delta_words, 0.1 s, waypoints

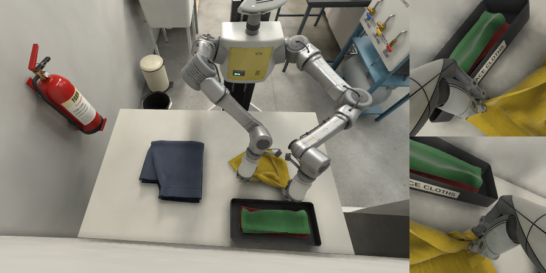R 159 879 272, 5 99 9, -52 11 -85, 0, tips 16 38 135, 26 53 135, 6 54 136, -11 52 132. L 330 882 203, 8 98 19, 39 -21 90, 0, tips 17 -43 135, 29 -51 135, 9 -53 137, -11 -51 131. Base. Camera 919, -4 87 49, 100 4 0

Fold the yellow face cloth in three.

R up 24 away 10 tipaway 0t504534485i494481491m500489494r500501500 L right 1 up 29 away 11 tipnear 1 cw 1t502483494i494505498m498506497r500500500 B500500500
